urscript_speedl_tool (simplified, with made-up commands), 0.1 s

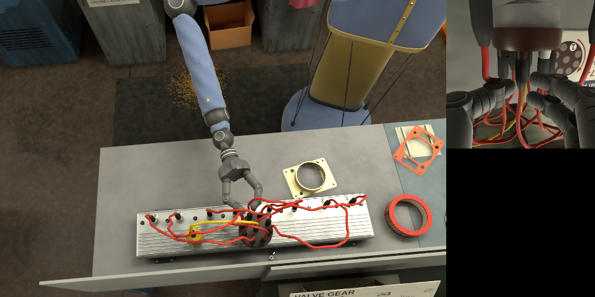R 42 1147 308, 30 -5 -95, 95 -5 30, 15, tips 0 -18 175, 15 20 173, -15 19 175. Base. Camera 1350, -3 91 41, 100 3 0

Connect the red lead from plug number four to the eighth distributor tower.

speedl(in_tool([-0.053, -0.001, -0.133, 0.00, 0.00, 0.00]), a=5)
rq_move(226)
set_thumb([0.000, 0.000, 0.000])
set_index([0.000, -0.005, 0.015])
set_middle([0.000, 0.007, 0.011])
set_base([0.000, 0.000, 0.00])
